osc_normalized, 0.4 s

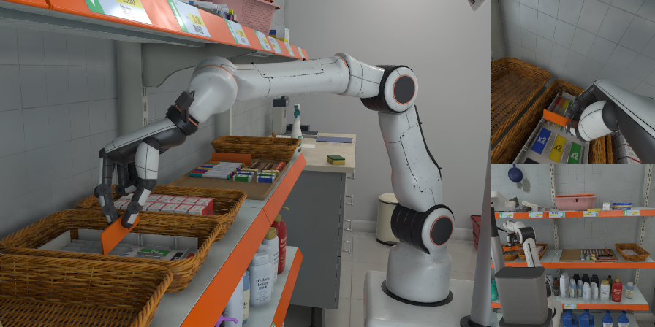R 627 448 92, 4 27 -96, 100 4 5, 0, tips 21 57 176, 34 76 178, 9 76 178, -14 61 79, -31 60 72. Base. Camera 224 1214 357, 22 -96 -19, -97 -23 1

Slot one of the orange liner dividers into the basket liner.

[0.004, -0.016, -0.005, 0.000, 0.000, 0.000, 1.00, 0.000, 0.000, 0.000, 0.000, 0.000, 0.000, 0.000, 0.000, 0.000, 0.000, 0.000, 0.000, 0.000, 0.000, 0.000, 0.000, 0.000, 0.000]
